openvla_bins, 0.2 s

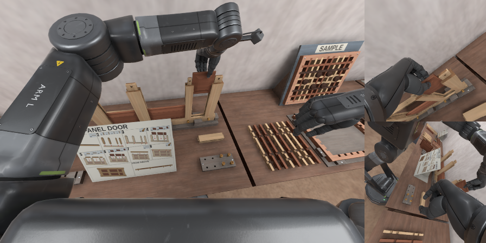R 348 33 347, 0 57 82, -100 -5 4, 11, tips 15 29 124, 15 65 125, 6 44 74, -10 40 66, -21 39 59. L 110 -206 514, -1 55 84, 7 84 -54, 4, tips 15 -35 124, 22 -54 125, 4 -54 125, -12 -54 121, -27 -52 109. Base. Head 0 55. Camera 673, 0 -57 -82

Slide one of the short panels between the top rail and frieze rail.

128 128 128 128 128 128 28 128 128 128 128 128 128 128 128 128 128 128 128 128 128 128 128 142 149 128 128 128 1 128 128 128 128 128 128 128 128 128 128 128 128 128 128 128 128 128 128 128 128
